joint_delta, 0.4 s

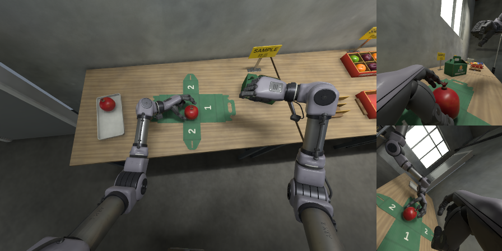R joints 26 26 103 86 -86 -61, 552 -210 221, 31 43 -85, 6 88 47, 13, tips 15 27 108, 23 66 110, 5 44 75, -11 40 67, -27 37 60. L joints 23 -3 75 65 -69 -29, 571 18 50, -14 -75 -65, -82 45 -36, 78, tips 15 0 125, 25 -92 126, 5 -93 125, -12 -42 61, -27 -39 54. Torso joints 457. Base. Head 3 69. Camera 216 3 744, 36 2 -93, 5 -100 0

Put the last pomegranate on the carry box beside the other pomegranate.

R500500501500500500499t500500500i500500500m500500500r500500499l500499499 L511558596531447597505t500503500i500496500m500496500r500501505l500501504 B500500500
